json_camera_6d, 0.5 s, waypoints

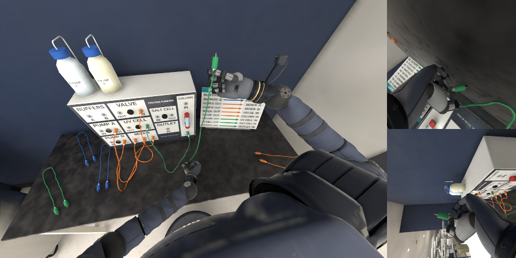R 47 -158 354, -80 -5 -60, -55 -35 76, 0, tips 17 36 107, 19 52 108, 7 44 65, -10 43 58, -22 41 53. L -37 201 774, -48 -49 73, -79 -14 -60, 13, tips 17 -27 107, 18 -66 108, 7 -43 74, -10 -40 66, -21 -39 59. Base. Head -26 52. Camera 763, 0 -62 -78
{"right": {"position": [0.047, -0.158, 0.354], "rotation": [0.247, -0.936, -0.250, -0.547, -0.347, 0.762], "gripper": 0.000, "thumb": [0.017, 0.036, 0.107], "index": [0.019, 0.052, 0.108], "middle": [0.007, 0.044, 0.065], "ring": [-0.010, 0.043, 0.058], "little": [-0.022, 0.041, 0.053]}, "left": {"position": [-0.037, 0.201, 0.774], "rotation": [-0.396, 0.861, 0.319, -0.786, -0.137, -0.603], "gripper": 0.013, "thumb": [0.017, -0.027, 0.107], "index": [0.018, -0.066, 0.108], "middle": [0.007, -0.043, 0.074], "ring": [-0.010, -0.040, 0.066], "little": [-0.021, -0.039, 0.059]}, "base": [0.000, 0.000, 0.000], "head": [-0.451, 0.899]}

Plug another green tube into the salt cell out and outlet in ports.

{"right": {"position": [0.046, -0.157, 0.354], "rotation": [0.240, -0.937, -0.253, -0.544, -0.345, 0.765], "gripper": 0.000, "thumb": [0.018, 0.040, 0.105], "index": [0.020, 0.047, 0.105], "middle": [0.007, 0.045, 0.064], "ring": [-0.010, 0.042, 0.058], "little": [-0.021, 0.041, 0.053]}, "left": {"position": [-0.039, 0.193, 0.778], "rotation": [-0.395, 0.861, 0.320, -0.786, -0.137, -0.602], "gripper": 0.012, "thumb": [0.017, -0.028, 0.107], "index": [0.017, -0.066, 0.108], "middle": [0.007, -0.043, 0.074], "ring": [-0.010, -0.040, 0.066], "little": [-0.021, -0.039, 0.060]}, "base": [0.000, 0.000, 0.000], "head": [-0.451, 0.899]}
